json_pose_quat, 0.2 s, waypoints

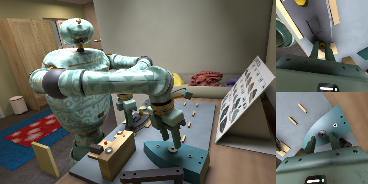R 680 -241 905, 8 15 -99, 87 -50 0, 44. L 437 -107 860, -1 0 -100, 82 -57 -1, 21. Base. Camera 824 -659 1226, -48 82 -31, 88 46 -13
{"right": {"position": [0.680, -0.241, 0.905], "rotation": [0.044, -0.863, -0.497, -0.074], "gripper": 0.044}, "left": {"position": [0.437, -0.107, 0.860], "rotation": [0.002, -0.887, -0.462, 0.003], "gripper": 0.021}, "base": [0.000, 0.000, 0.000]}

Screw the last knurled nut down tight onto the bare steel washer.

{"right": {"position": [0.681, -0.240, 0.905]}, "left": {"position": [0.439, -0.105, 0.859], "rotation": [-0.002, -0.971, -0.238, 0.001], "gripper": 0.013}}
